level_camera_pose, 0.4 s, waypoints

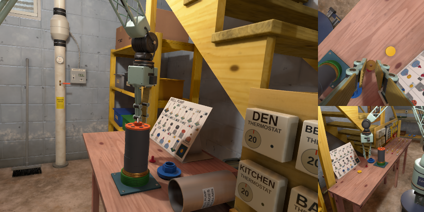R -68 209 884, 0 100 2, 46 -2 89, 25. Camera 386, 1 15 99, 100 -7 0
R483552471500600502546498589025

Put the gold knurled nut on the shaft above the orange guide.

R484537449500600500499500600017
